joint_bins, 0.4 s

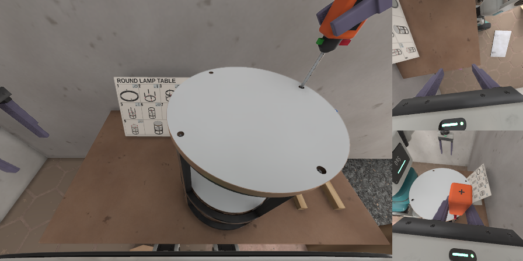R joints 120 61 -83 83 139 -95 -44, 441 -226 1175, 7 70 -71, 99 -10 0, 41. L joints 85 86 -68 116 97 -106 -62, 347 420 931, 0 0 -100, -100 4 0, 90. Torso joints 278. Base. Head 0 50. Camera 147 0 1242, 64 0 -77, 0 -100 0

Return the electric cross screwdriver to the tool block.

138 117 124 108 132 115 124 63 128 128 128 128 128 129 128 179 129 128 128 128 128 128
